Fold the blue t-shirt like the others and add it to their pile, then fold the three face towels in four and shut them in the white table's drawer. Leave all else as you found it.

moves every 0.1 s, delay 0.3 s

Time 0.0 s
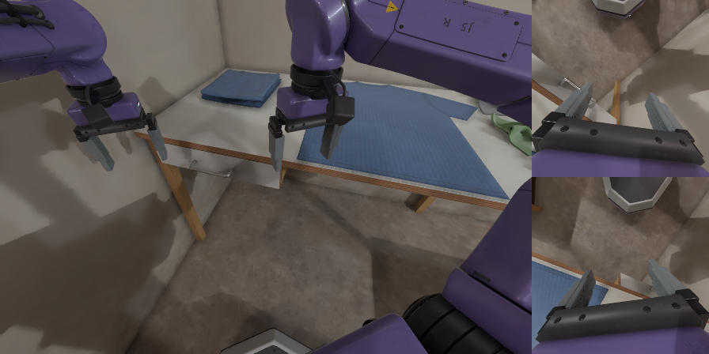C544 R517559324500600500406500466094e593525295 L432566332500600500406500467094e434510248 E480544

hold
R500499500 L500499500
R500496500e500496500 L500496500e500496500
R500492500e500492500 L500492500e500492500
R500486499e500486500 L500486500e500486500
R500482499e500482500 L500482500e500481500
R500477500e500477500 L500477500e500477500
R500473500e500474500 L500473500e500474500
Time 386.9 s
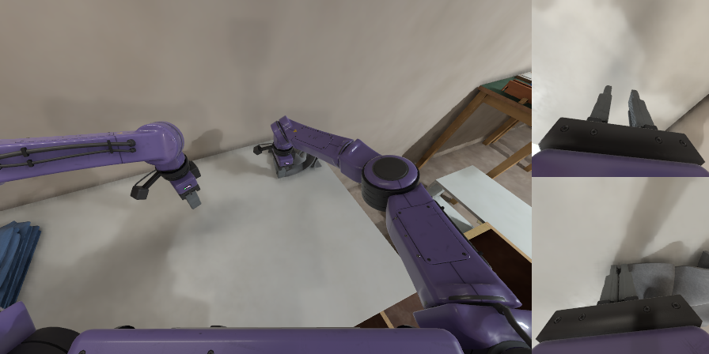C551 R514652376500600500473500596006e561577310 L448620326501600500434500575032e385541275 E500552

R505496468499497500500
R505497466499497500500
R505498463499497500500
R504498461499496500500
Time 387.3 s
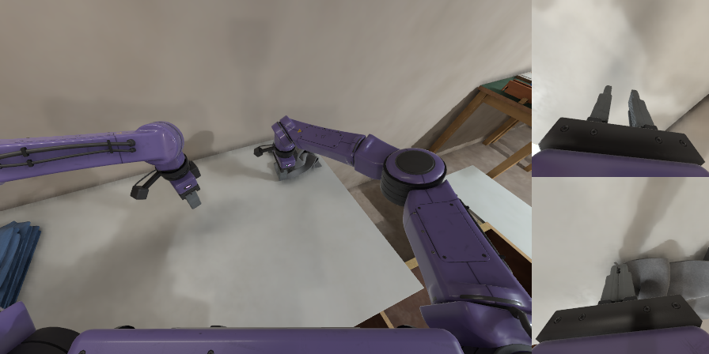C551 R515648370500600501472500596004e570572310 L448619326501600500434500575032e385541275 E500552

R504499460499496500500
R504500459499496500500
R504500461499496500500
R504500462
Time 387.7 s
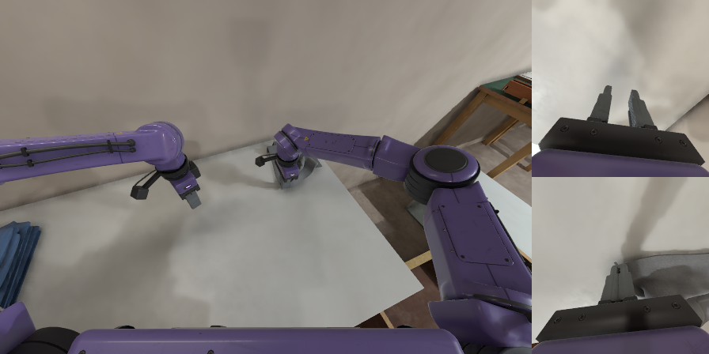C551 R517647358500600501468500595004e580569308 L448620326501600500434500575032e384541275 E500552

R504500463499497500500
R504500463500497500500
R504500464500496500500
R503500464
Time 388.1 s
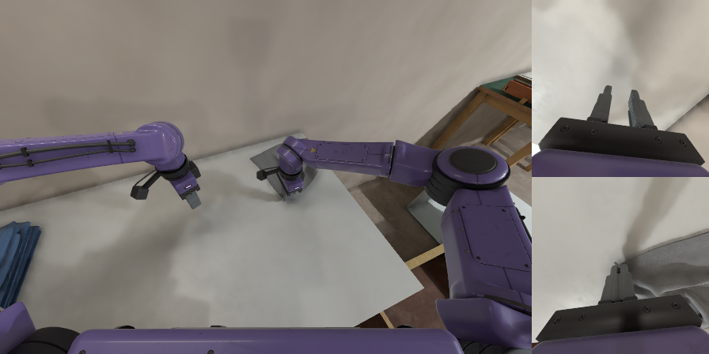C551 R518647345500600500464500593004e587567305 L447620326501600500434500575032e384541275 E500552

R503500464499497499500
R503500463499497499500
R503500463499496500500
R503501464500496500500
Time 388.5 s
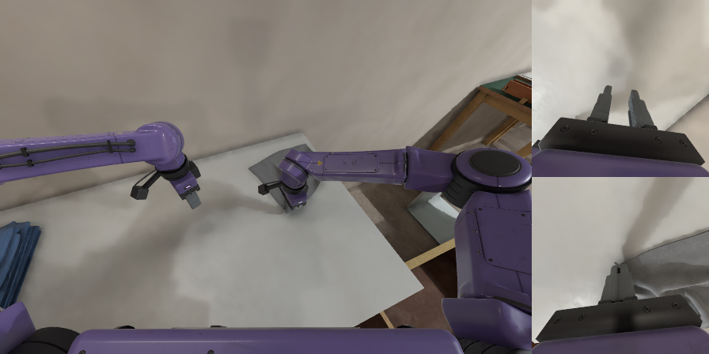C551 R519647333500600501461499592004e593566303 L447620326501600500434500575032e384541275 E500552

R503501464e511504494
R502501465499497500500e510503495
R502501470499497500500
R501500477
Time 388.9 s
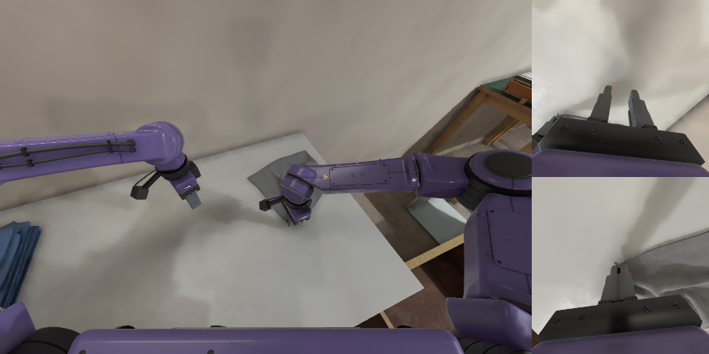C551 R520647321500600500458500591004e597565300 L448620326501600500434500575032e385541275 E500552

R501501485
hold
hold
hold
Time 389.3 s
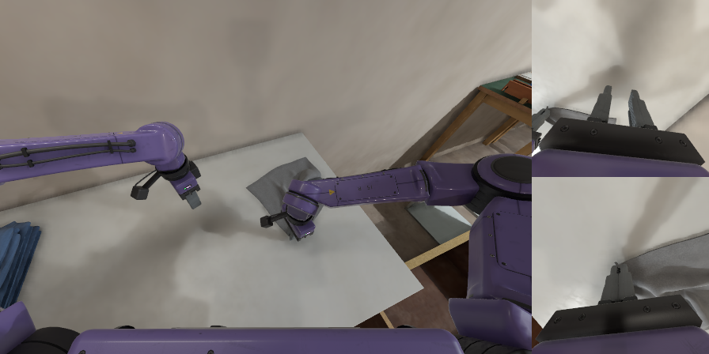C551 R521648311500600500455500590004e599566299 L447620326501600500434500575032e384541275 E500552

R500500500500499500500 L507501505
L515502511
L526505519
L534508525
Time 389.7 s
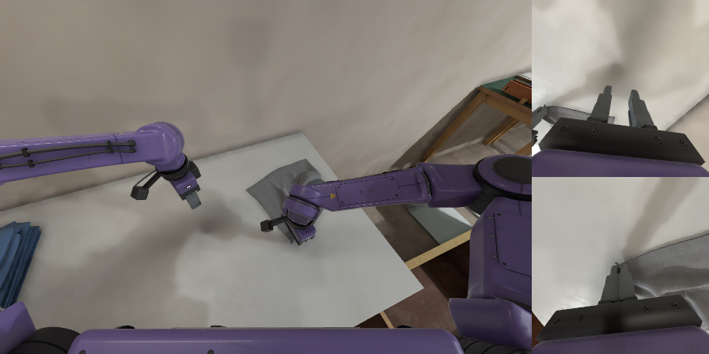C551 R521648309500600500455500589004e600566299 L448620326500600500434500575032e384541275 E500552

L538512528e537500535
L539514529e538505535
L538517528e537509533
L537518527e537510530
